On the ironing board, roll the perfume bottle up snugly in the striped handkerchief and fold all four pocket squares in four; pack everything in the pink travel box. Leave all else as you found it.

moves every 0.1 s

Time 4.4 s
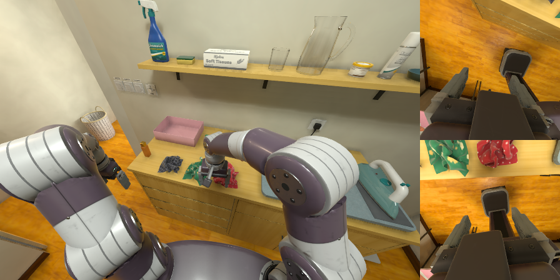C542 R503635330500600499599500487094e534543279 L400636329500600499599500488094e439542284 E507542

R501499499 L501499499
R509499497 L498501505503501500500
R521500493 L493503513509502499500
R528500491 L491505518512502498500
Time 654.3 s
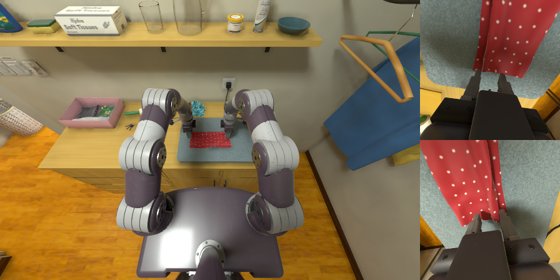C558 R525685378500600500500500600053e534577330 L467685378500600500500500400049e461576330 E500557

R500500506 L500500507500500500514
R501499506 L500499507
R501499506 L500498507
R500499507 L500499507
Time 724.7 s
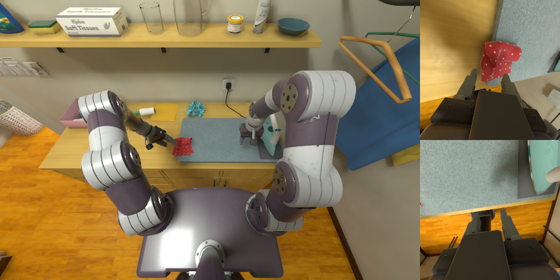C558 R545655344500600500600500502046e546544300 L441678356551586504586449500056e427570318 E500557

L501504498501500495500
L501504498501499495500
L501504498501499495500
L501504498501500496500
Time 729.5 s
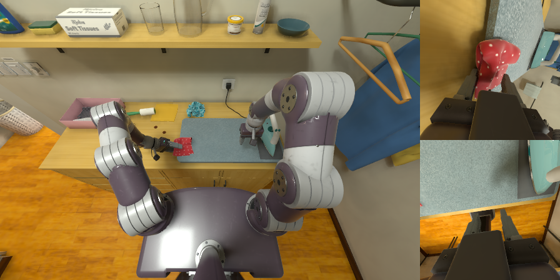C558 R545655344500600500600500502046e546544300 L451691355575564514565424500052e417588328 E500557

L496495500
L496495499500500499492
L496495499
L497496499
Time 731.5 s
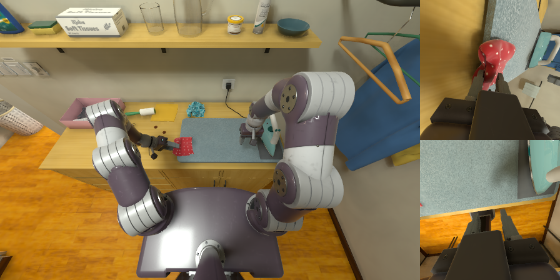C558 R545656344500600500600500502046e546544299 L449688355575564514565424500040e416585327 E500557

L488494499501500503500
L491496500500500502514
L493499503500500502500
L494501505500500503500
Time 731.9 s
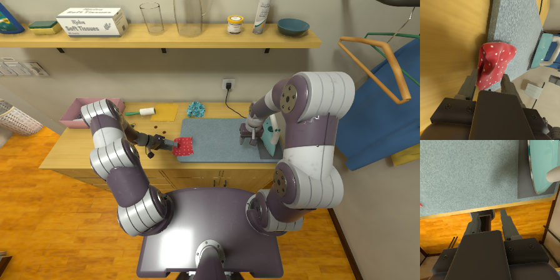C558 R545655344500600500600500502046e546544300 L445687356573567514568426500054e414584325 E500557

L496503506500500503500
L498504506500500502504
L499505505500500502500
L500506505501500503500
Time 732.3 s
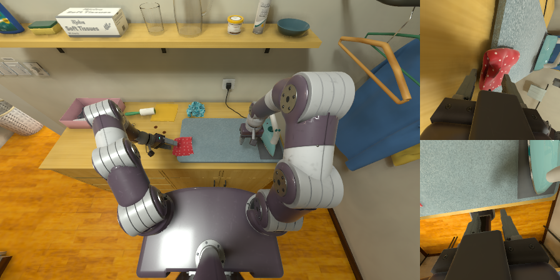C558 R545655344500600500600500502046e546544300 L444689359571569514570429500058e415585326 E500557

L501508504
L503509503500500502500
L502505501
L501501500
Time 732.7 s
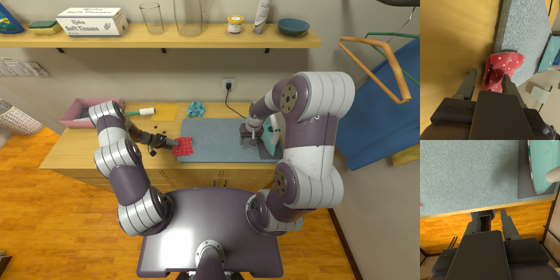C558 R545656344500600500600500502046e546544299 L444692360569571514572430500058e416587328 E500557

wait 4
L501499499
hold
hold
hold
L506499499
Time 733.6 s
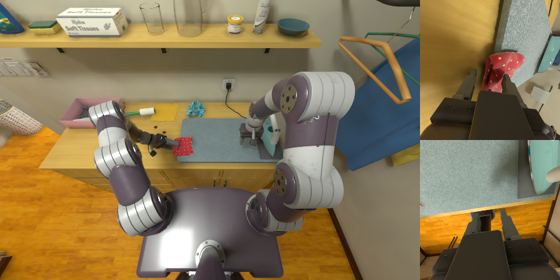C558 R545655344500600500600500502046e546544300 L444692360569571514572430500058e416587328 E500557

L511499499
L512499499
L511498500500500499500
L508498500
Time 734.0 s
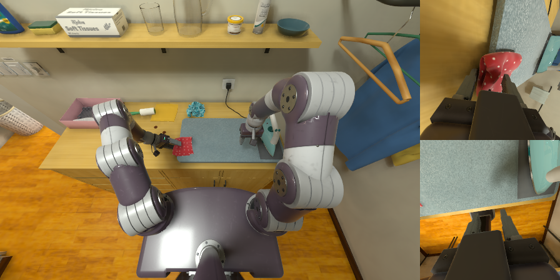C558 R545656344500600500600500502046e546544300 L449692361570570514571430500058e419587329 E500557

L505499499500500499496
L503498499
hold
L500496499500500499500
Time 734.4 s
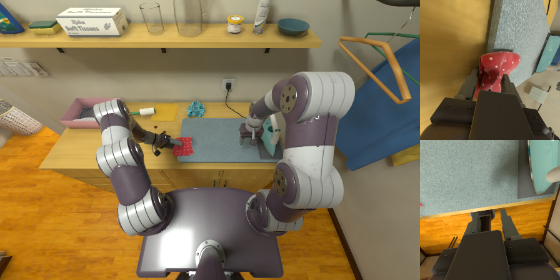C558 R545655344500600500600500502046e546544299 L450692361570570514571429500054e419587329 E500557

L500495499
L500495499
L501495499
L501496499500500499500
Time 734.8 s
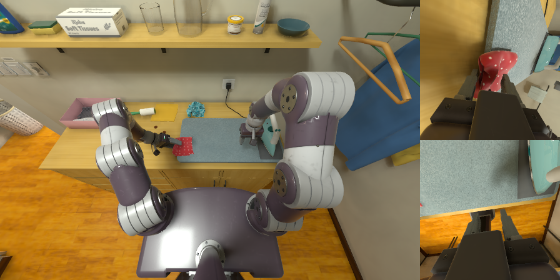C558 R545655344500600500600500502046e546544299 L450690361571569514570429500054e419586329 E500557

hold
hold
L493499499500500501500
L487499499500500502500
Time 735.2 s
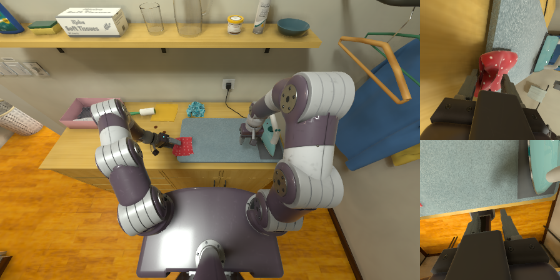C558 R545656344500600500600500502046e546544299 L448690361570570514570429500054e418586328 E500557

L486498499500500502500
L489496499500500503500
L492489500499501508500
L494482501497502514500
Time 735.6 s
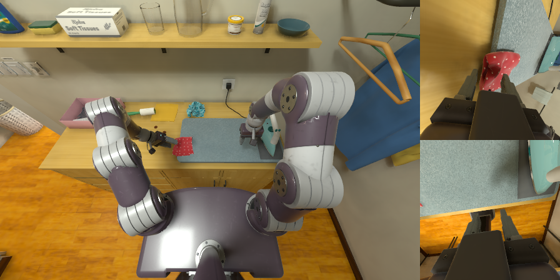C558 R545655344500600500600500502046e546544299 L443687361564575513576435500054e418582327 E500557

L496477501496503516500
L496475502496504516496
L498480503499507514500
L500486502501511512500
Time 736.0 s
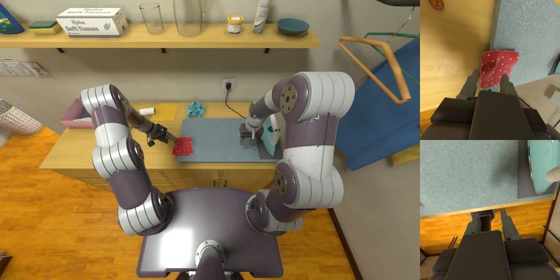C558 R545655344500600500600500502046e546544300 L441678362547588506588453495050e426569324 E500557

L502490502502513510500
L504491502502513509500
L506492501502513509500
L507492501502513509500
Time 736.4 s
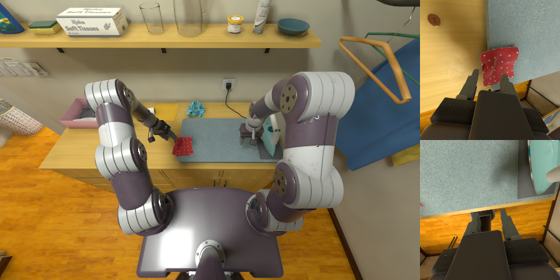C558 R545656344500600500600500502046e546544299 L443675363536593501591466476050e432565324 E500557

L509492501502514509500
L509493502502513509500
L509494502502513509500
L510495501502513509500
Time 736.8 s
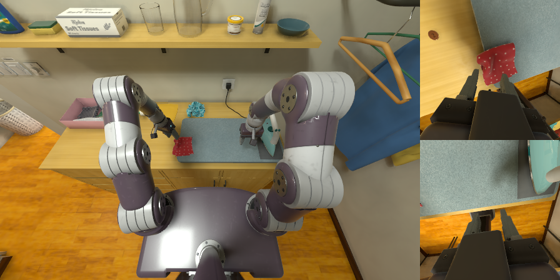C558 R545656344500600500600500502046e546544299 L447672364523597498588479457050e439562323 E500557

L510495501502513509500
L509495501502513509500
L509496502502513508500
L508497502502513508500
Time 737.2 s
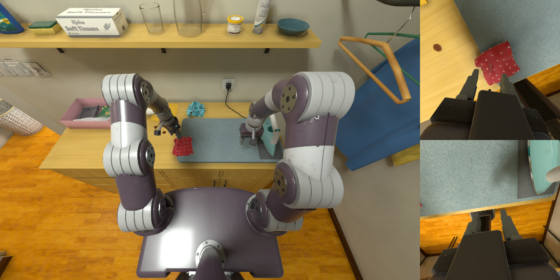C558 R545655344500600500600500502046e546544300 L450671366510599498580491440050e446560323 E500557

L507498502502513509500
L506498502502513509496
L506499502502515505500
L506500502501516502500
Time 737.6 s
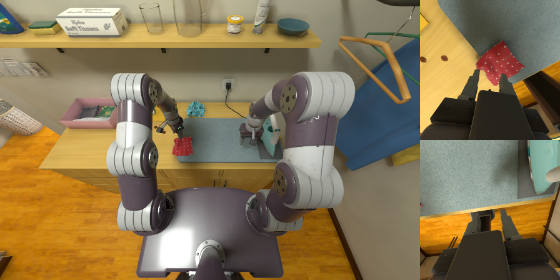C558 R545656344500600500600500502046e545544299 L453671367500600500565500424046e452559322 E500557

L505501501500517500500
L505501501500517500500
L506502502501517500500
L506503502501517500500
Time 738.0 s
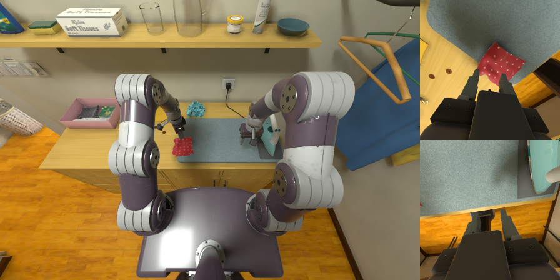C558 R545656344500600500600500502046e546544299 L456672368500600500544500410046e453560323 E500557

L505504501500517500500
L505505501500517500500
L504505502500517500500
L504506502500518500500
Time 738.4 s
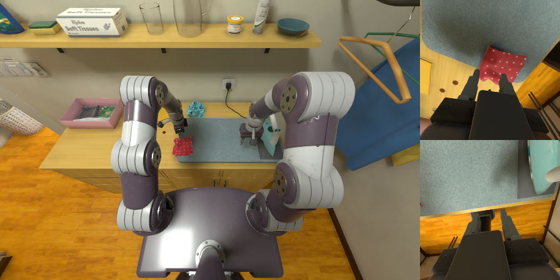C558 R545656344500600500600500502046e546544299 L457674369500600500519500402046e455562325 E500557

L504507501500518500500
L504507501501516500500
L502504500501510500500
L501501499
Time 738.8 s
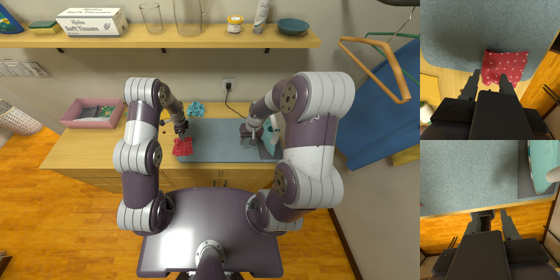C558 R545656344500600500600500502046e546544299 L459677370500600500500500400046e456564326 E500557

hold
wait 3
L499499499
hold
hold
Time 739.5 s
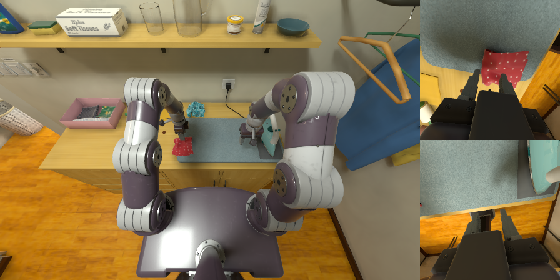C558 R545656344500600500600500502046e546544299 L459677370500600501500501400046e455564326 E500557

hold
L499507504499500500496
L497515509497500500500
L497517509497500500500
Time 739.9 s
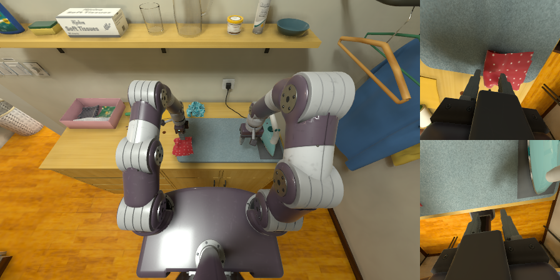C558 R545655344500600500600500502046e546544300 L458681372500600497500497400042e455568329 E500557

L498516506498500499500
L499515502
L500513500
L500507499
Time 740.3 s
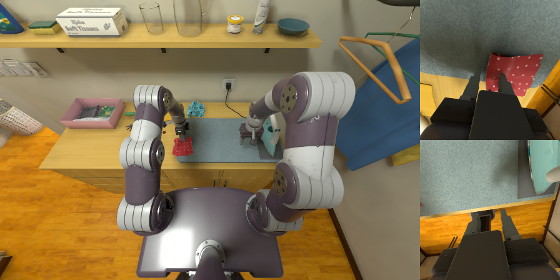C558 R545655344500600500600500502046e546544299 L458687373501600496500496400042e455575332 E500557

hold
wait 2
L500500499
hold
L500501499
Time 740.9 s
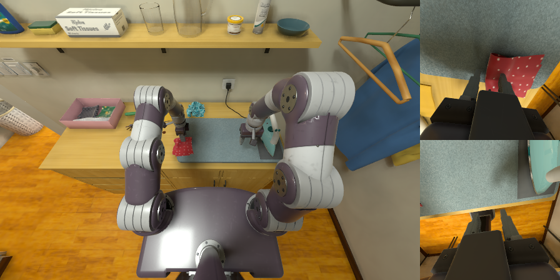C558 R545656344500600500600500502046e546544299 L458688373501600496500496400042e455575333 E500557

hold
L500501499
L500501499
L500501499
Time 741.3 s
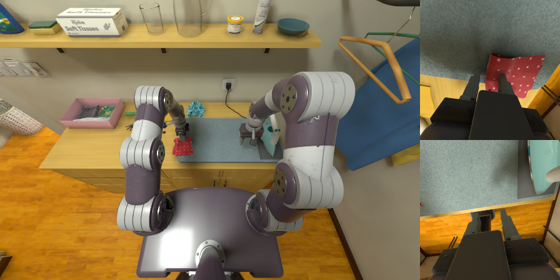C558 R545656344500600500600500502046e546544299 L458689373501600496500496400042e455576333 E500557

L500501499
hold
L500501499
hold
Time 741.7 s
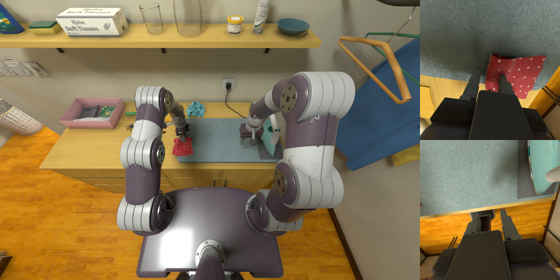C558 R545656344500600500600500502046e546544299 L458689373501600496500496400042e455576333 E500557

L500501499
hold
L500501499
L500501499
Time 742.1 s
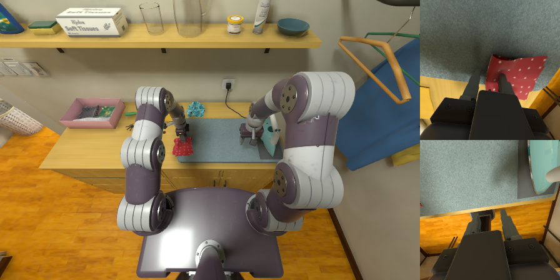C558 R545656344500600500600500502046e546544299 L458690373501600496500496400042e455577333 E500557

L500501499
L500501499
L500501499
L500501499
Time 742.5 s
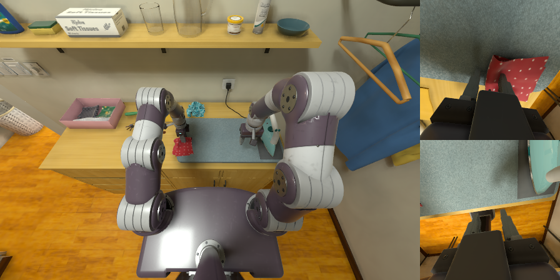C558 R545656344500600500600500502046e546544299 L458691373501600496500496400042e455578334 E500557

L500501499
hold
L499501500
hold
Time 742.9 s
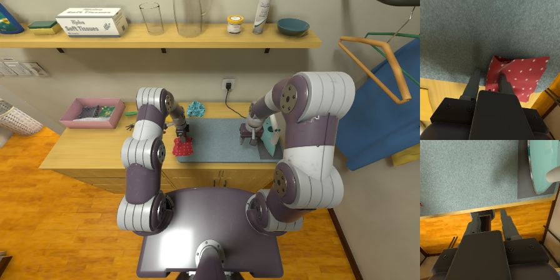C558 R545656344500600500600500502046e546544299 L458692374501600496500496400042e455578334 E500557

L500501499
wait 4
L500501499
hold
L500502499
hold
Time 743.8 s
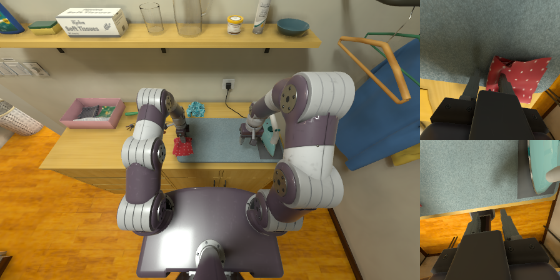C558 R545656344500600500600500502046e546544300 L458692374500600496500496400042e455579334 E500557

L500502498500500500494
L500502497
L500502496501501500493
L500502496
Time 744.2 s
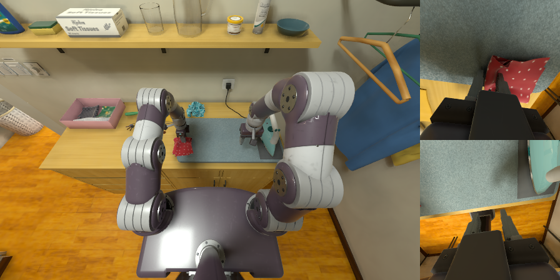C558 R545656344500600500600500502046e546544300 L458692373500600496500496400030e455578334 E500557

L500502496500500500494
L500502495
L500502495501500500493
L500502494
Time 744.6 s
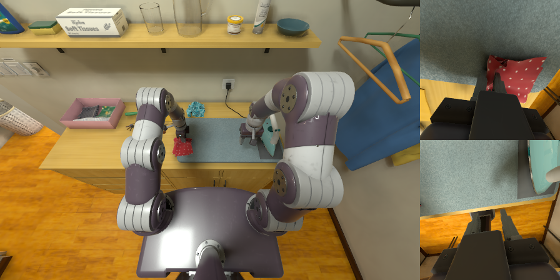C558 R545656344500600500600500502046e546544300 L458692371500600497500497400017e455577334 E500557

L500502495500500500494
L500502495
L500502494500500500493
L500502493
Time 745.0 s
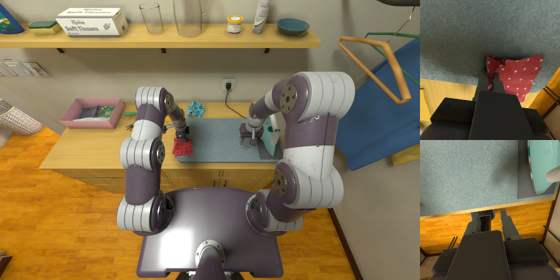C558 R545656344500600500600500502046e546544299 L458692370500600497500497400013e455577333 E500557

L500503493500500500494
L500503493499500500494
L500502494499500500494
L500502495
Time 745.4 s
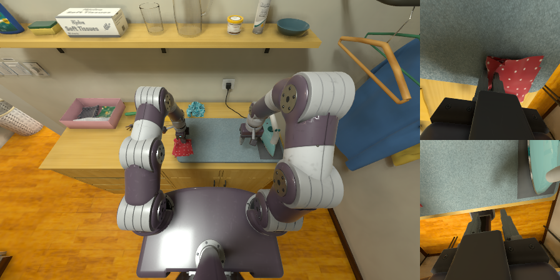C558 R545656344500600500600500502046e546544299 L458692369500600497500497400013e455576333 E500557

L500503496
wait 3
L500500497
L500500496
L500500496
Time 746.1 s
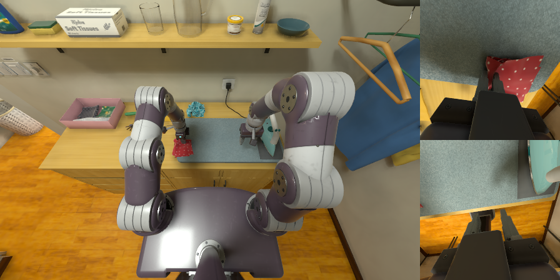C558 R545656344500600500600500502046e546544299 L458692368500600497500497400012e455576332 E500557

L500499497
L500498497
L500498498
L500498499
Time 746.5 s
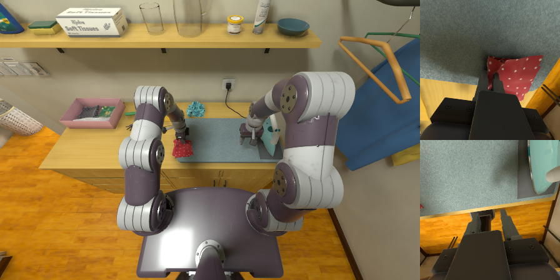C558 R545655344500600500600500502046e546544299 L458691368500600496500496400012e455575332 E500557

L500498499
L500496499
L500494498
L500493497
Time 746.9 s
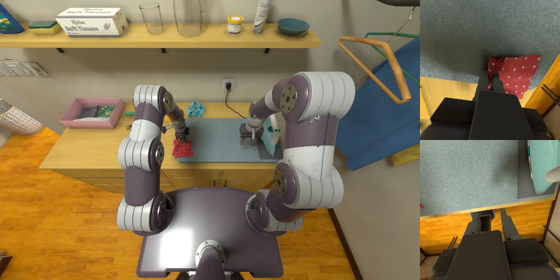C558 R545655344500600500600500502046e546544299 L458690367500600496500496400012e455574332 E500557

L500493497
L500493498
L500494498
L500496498
